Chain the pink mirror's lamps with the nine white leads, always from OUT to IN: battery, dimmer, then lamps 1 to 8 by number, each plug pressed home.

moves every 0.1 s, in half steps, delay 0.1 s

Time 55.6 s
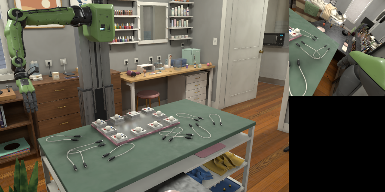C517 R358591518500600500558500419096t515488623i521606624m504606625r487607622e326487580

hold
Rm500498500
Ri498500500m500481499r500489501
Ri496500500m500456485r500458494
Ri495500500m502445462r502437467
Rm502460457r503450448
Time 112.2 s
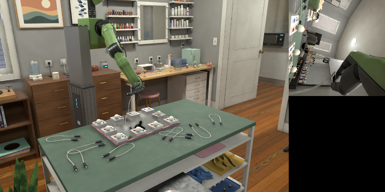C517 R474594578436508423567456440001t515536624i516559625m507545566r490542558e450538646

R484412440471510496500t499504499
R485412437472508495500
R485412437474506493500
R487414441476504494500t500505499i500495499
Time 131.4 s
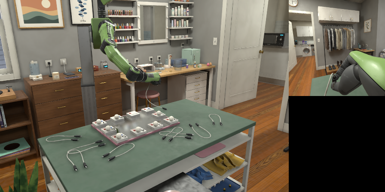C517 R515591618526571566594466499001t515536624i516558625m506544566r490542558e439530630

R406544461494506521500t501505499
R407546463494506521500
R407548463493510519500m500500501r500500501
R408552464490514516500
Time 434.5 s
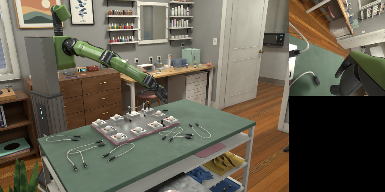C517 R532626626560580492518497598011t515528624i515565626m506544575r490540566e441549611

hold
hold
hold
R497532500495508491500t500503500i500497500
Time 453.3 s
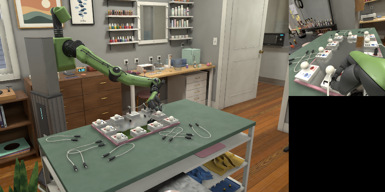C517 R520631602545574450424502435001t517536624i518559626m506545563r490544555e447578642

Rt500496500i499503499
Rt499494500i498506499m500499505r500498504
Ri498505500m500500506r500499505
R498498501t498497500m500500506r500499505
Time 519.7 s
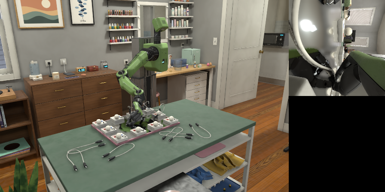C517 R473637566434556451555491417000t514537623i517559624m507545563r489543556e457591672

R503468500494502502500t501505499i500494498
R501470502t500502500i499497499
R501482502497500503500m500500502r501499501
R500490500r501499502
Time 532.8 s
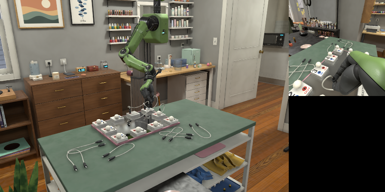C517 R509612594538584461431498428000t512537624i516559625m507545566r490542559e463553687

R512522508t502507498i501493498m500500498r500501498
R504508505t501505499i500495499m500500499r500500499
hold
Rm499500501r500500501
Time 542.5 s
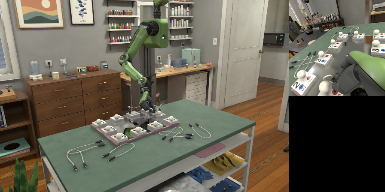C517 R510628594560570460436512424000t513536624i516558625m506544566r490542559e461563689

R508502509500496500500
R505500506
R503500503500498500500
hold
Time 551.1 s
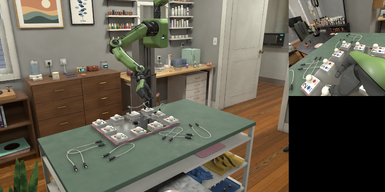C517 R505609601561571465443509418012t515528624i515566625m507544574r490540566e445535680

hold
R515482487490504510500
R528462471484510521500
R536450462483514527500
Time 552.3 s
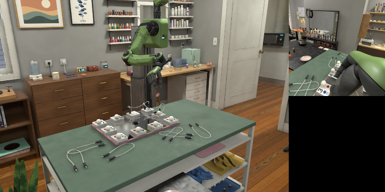C517 R518586584520587455429481433012t515528624i515566625m507544574r490540566e470556675

R532486497533506512500
R535496505535502510500
R538498508538498508500
R540500511536494506500
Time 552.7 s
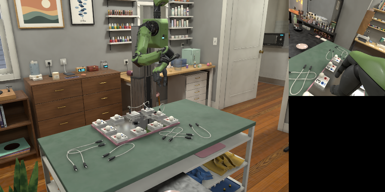C517 R524584585511597477427492432012t515528624i515566625m507544574r490540566e488558669

R541502512535492505500
R541502515535490505500
R541500515535490502500
R539496512531488500500
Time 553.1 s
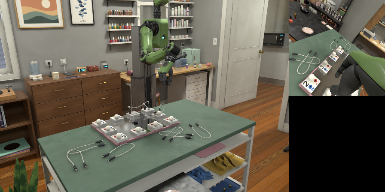C517 R533584588509600503431508428012t515528624i515566625m507544574r490540566e503554665

R532494507526488500500
R518496506516492500500
hold
hold
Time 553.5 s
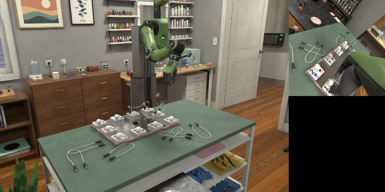C517 R538584591508598519436520426012t515528624i515566625m507544574r490540566e513549662

hold
R502504499
R502516499e500516500
R500534500e500534500
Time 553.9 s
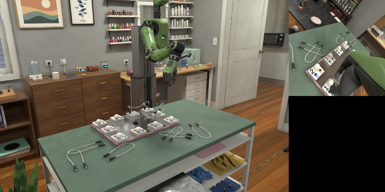C517 R538584590508598519436520426012t515528624i515566625m507544574r490540566e513549662

R500548500e498548501
R500556500e498550501
R500552500e498548501
R500546500e498546501
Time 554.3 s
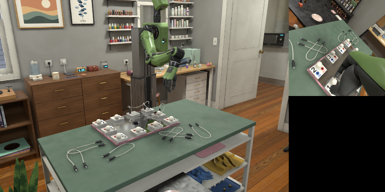C517 R538595590508598519436520426012t515528624i515566625m507544574r490540566e513557663

R500540500e500544500
R500532500e499542498
R500516500
hold
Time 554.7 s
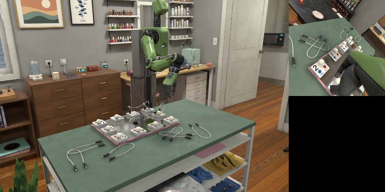C517 R538602590508598519436519426012t515528624i515566625m507544574r490540566e513567662

hold
hold
hold
B500500499
B505500490
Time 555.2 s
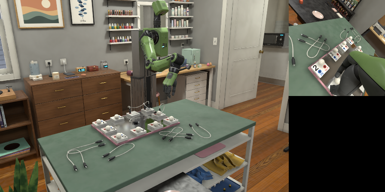C517 R538602590508598519436519426012t515528624i515566625m507544574r490540566e513567662

B514500473
R499500498 B523499455
B528499447
R499504496500502500500 B526499451
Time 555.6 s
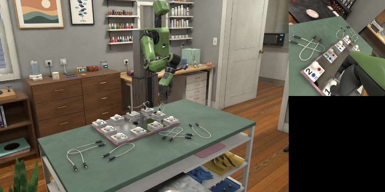C517 R529602587509598518431519430012t515528624i515566625m507544574r490540566e509568660

B519499465
B509500483
R502496506
R504496505500498500500
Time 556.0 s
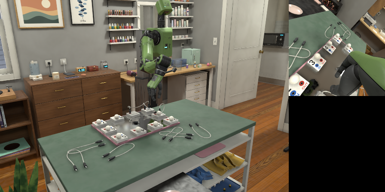C517 R514603580511598517424519438012t515528624i515566625m507544574r490540566e502567656

hold
hold
hold
R498500501
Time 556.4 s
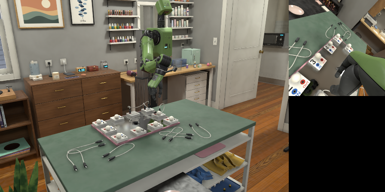C517 R516602580511598517425520437012t515528624i515566625m507544574r490540566e503567656

hold
hold
hold
R492532515510500502500
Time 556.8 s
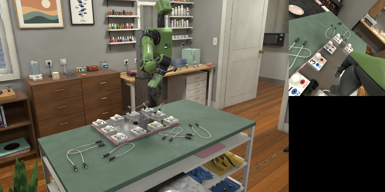C517 R515602581511598517425519437012t515528624i515566625m507544574r490540566e503568656

R483562530521502506500
R485580538524504506500
R491572536518508506500
R496556529511506504500
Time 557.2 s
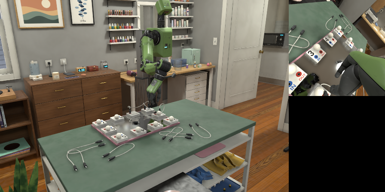C517 R513612586508596528423524441012t515528624i515566625m507544574r490540566e503569657

R497534521507504502500
R499516511504502502500
hold
R500500500
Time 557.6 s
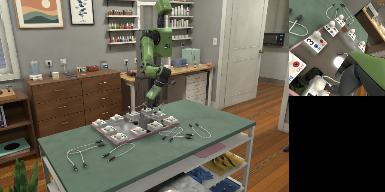C517 R512621590508594533421526445012t515528624i515566625m507544574r490540566e504572659

hold
R500504503t500503500i500497500
R505526512498502501500t501504499i501495499
R508550522498504501500t500502500i500497500
R505552522t500503499i500497499
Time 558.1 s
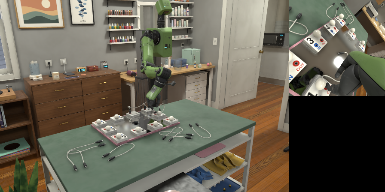C517 R512623591508594533420526445008t515530624i515564625m507544574r490540566e503573659

R503536513t500500501i500500501
R502518506t500503499i500497499
Rt500498500i500501500
Rt500499500
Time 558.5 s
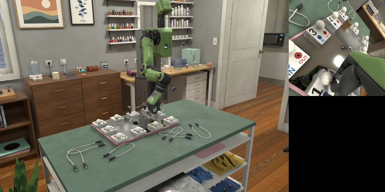C517 R513631594508594533419525446005t515532624i516561625m507544574r490540566e504577662

hold
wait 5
R501500502t500504500i500497500
hold
Ri500497500
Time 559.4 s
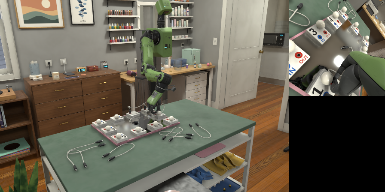C517 R513631594508594533419525446006t515532624i516562625m507544574r490540566e504577662

Rt500503500i501496500
Rt500503500i500500501
Rt500502499i500498499
Rt501506498i501493497m500500498r500500498
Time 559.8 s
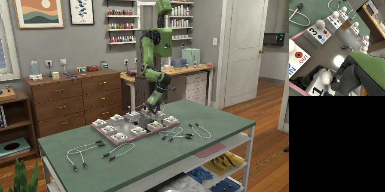C517 R513631595508594533419525446002t515535624i516560626m507544574r490540566e504577662

Rt501510496i502488495m500500497r500500497
Rt501511496m500500497r500500497
Rm500500497r500500497
Rm500500497r500500497
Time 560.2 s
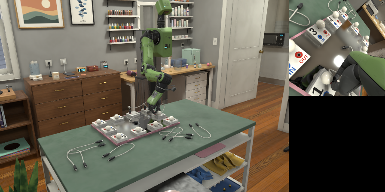C517 R513631595508594533419525446000t515536624i516558625m507544572r490540563e504577662

Rm500500497r500500497
R500496500m500500497r500500497
R500488500
R502478499m500500497r500501498
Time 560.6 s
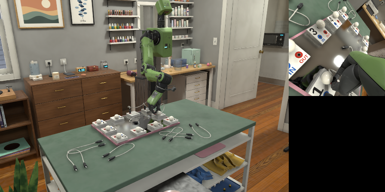C517 R514631595508594533419525446000t515536623i516558625m507544568r490541559e504577662

R500470500
R500466500501500502500m500500497r500501498
R500466500
R500474500
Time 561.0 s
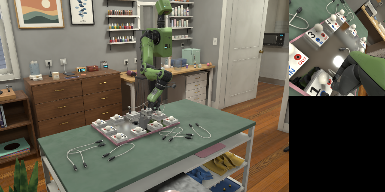C517 R513625594507594533419525446000t515536623i516558625m507544565r490542557e503576662

Rm500501498r499502499
hold
hold
R500498497484498500500
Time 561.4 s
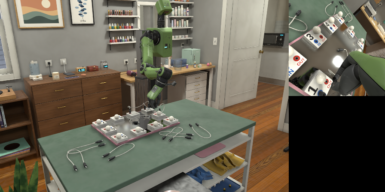C517 R513622594507594533419525447000t515536623i516558625m507545563r489543555e503575661

R499496493469496500500
R496496495460496499500
R497494500459496498500
R500494503459494495500
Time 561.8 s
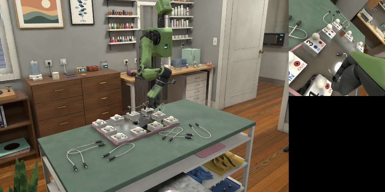C517 R513622593506598516420515441001t515536623i516558625m507545562r489544555e497580666

R501492504461492493500
R501492507462490492500
R500494510464490488500
R499494511466488487500
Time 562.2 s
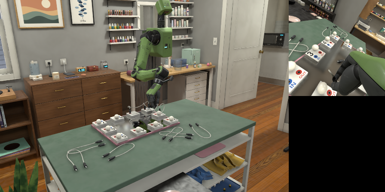C517 R513620593510599489424501435001t515536623i516558625m507545562r489544555e484586675

R498494510466486484500
R499496508468484483500
R499498508469484479500
R499498506472482476500
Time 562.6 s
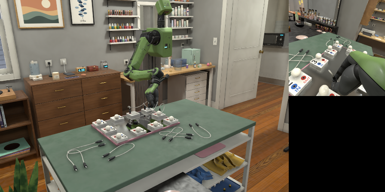C517 R513618594522592467430491429001t515536623i516558625m507545562r489544555e469585683

R498498504477480475500
R495500504481478474500
R494500505485476473500
R494502508491476474500
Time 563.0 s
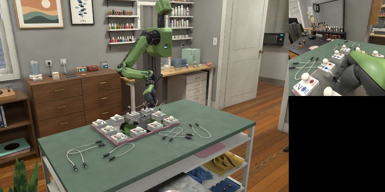C517 R513617594542579456439489422001t515536623i516558625m507545562r489544555e455578687

R493504511497476474500
R495504509500484484500
hold
hold
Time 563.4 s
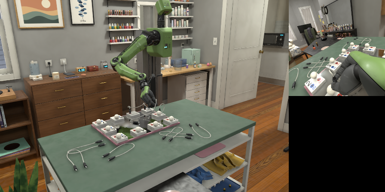C517 R512618596561569461450495413001t515536623i516558625m507545562r489544555e445568687

hold
R501520502503510500500
R503538500507518499500
R504546502507512499500
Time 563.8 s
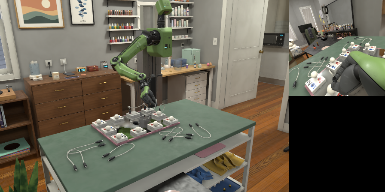C517 R512619596560569461449496414001t515536623i516558625m507545562r489544555e446569688

R503538500503500500500
R500530500501494502500
R499520498
R500510500500498500500
